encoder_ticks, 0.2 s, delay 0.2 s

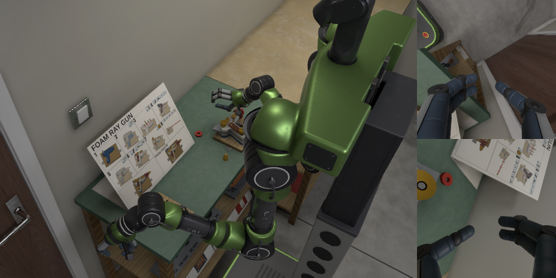R joints 23 -13 126 14 -82 -55, 522 -276 146, 87 37 -33, 17 40 90, 36, tips 0 -27 130, 12 26 131, -12 27 130. L joints 32 -8 131 -14 -71 -156, 420 459 136, 23 11 -97, 55 80 22, 30, tips 0 24 146, 12 -24 146, -12 -23 146. Torso joints 668. Base. Camera -106 829 1281, 34 -59 -73, -85 -53 3
2310,1900,3480,2211,1112,1426,36,0,-27,130,12,26,131,-12,27,130,2414,1956,3536,1890,1241,269,30,0,24,146,12,-24,146,-12,-23,146,668,0,0,2048

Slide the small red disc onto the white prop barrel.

2231,1974,3422,2088,1162,981,37,0,-27,130,12,26,130,-12,26,130,2414,1956,3536,1890,1241,268,30,0,24,146,12,-24,147,-12,-23,146,668,0,0,2048
